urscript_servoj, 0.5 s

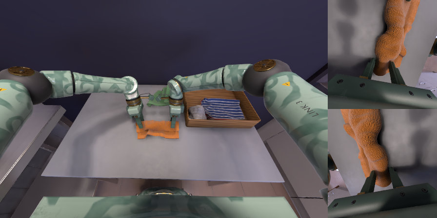R joints 97 7 -124 69 -77 81 -64, 457 -47 823, -39 7 -92, 92 -1 -39, 37. L joints 95 24 -118 79 141 -80 -21, 455 121 824, -37 -17 -91, -93 0 38, 39. Torso joints 308. Base. Head 0 52. Camera 153 0 1337, 62 0 -79, 0 -100 0
servoj([1.6948, 0.1229, -2.1729, 1.2047, -1.3480, 1.4060, -1.1149]) # right
rq_move(169) # right
servoj([1.6499, 0.4218, -2.0556, 1.3827, 2.4544, -1.3925, -0.3743]) # left
rq_move(165) # left
set_torso([0.308])
set_base([0.000, 0.000, 0.0000])
set_head([0.0003, 0.9076])

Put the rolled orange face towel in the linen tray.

servoj([1.6880, 0.1234, -2.1720, 1.2076, -1.3382, 1.4241, -1.1247]) # right
rq_move(210) # right
servoj([1.6412, 0.4225, -2.0554, 1.3830, 2.4809, -1.4132, -0.3696]) # left
rq_move(208) # left
set_base([0.000, 0.000, -0.0001])
set_head([0.0021, 0.9068])
